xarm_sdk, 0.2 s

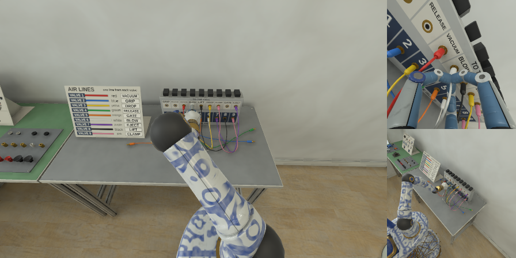R 697 159 1010, 98 -1 -22, 10 -87 48, 0, tips 0 -7 132, 4 3 133, -7 4 132. Base. Head 0 48. Camera 15 151 1596, 67 0 -74, 0 -100 0
arm.set_servo_cartesian([697.0, 158.7, 1010.0, 114.5, -58.2, 68.5])
arm.set_gripper_position(0)
arm.move_thumb(0.0, -6.9, 131.8)
arm.move_index(4.1, 2.8, 132.5)
arm.move_middle(-7.2, 3.6, 132.2)
base.move(0.0, 0.0, 0.0)
head.move(0.0, 47.9)

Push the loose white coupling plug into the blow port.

arm.set_servo_cartesian([703.9, 157.8, 1008.9, 114.2, -58.3, 68.7])
arm.set_gripper_position(143)
arm.move_thumb(0.0, 12.1, 114.8)
arm.move_index(-20.9, -12.2, 102.5)
arm.move_middle(18.8, -10.4, 104.2)
base.move(0.1, 0.0, 0.0)
